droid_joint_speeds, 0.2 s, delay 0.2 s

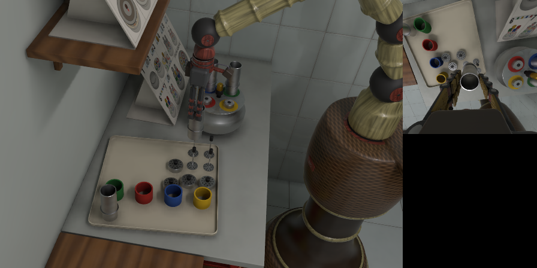R joints 3 18 23 82 0 57 20, 653 -25 250, 0 1 -100, -38 -92 -1, 46. Torso joints 251. Camera 883 1023 1168, -17 -70 -69, -98 15 9

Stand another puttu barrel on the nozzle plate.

[0.39, -0.18, 0.01, 0.14, 0.00, -0.02, -0.47, 0.72, 0.000]
